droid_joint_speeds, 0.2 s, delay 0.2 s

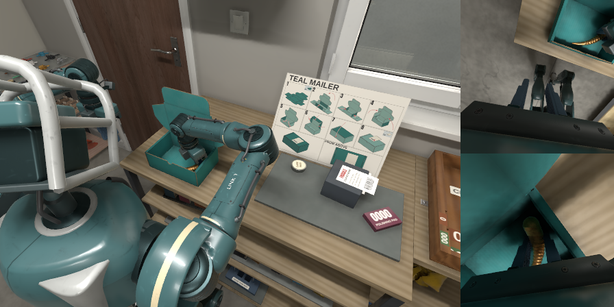R joints 103 8 -108 89 93 -79 110, 472 5 22, 17 -10 -98, -51 -86 0, 26. L joints 114 57 -78 123 121 -109 72, 316 215 212, -1 -1 -100, 0 -100 1, 34. Torso joints 258. Base. Camera -87 -375 701, 66 30 -69, 39 -92 -2

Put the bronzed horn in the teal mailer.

[-0.01, 0.00, 0.00, -0.01, 0.00, 0.00, 0.00, 0.67, 0.00, 0.00, 0.00, 0.00, 0.00, 0.00, 0.00, 0.69, 0.000, 0.000, 0.000, 0.00]
